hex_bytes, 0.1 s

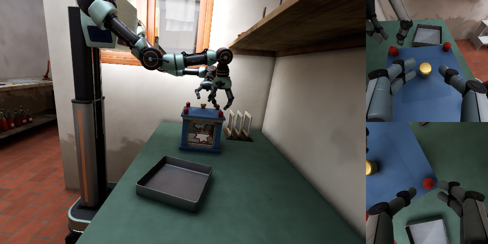R 202 176 933, 11 98 18, 86 0 -51, 37, tips 0 -28 145, 12 26 147, -12 26 147. L 131 161 1056, -21 56 -80, -97 0 26, 41, tips 0 30 145, 12 -28 147, -12 -28 147. Base. Camera 437, 2 28 96, 100 -7 0

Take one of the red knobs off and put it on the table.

7FB806865800800800DFB80089F7CD8007877DA8007877DA7DB80084B800800800C0380084881A8007D180D8007D180D800800800
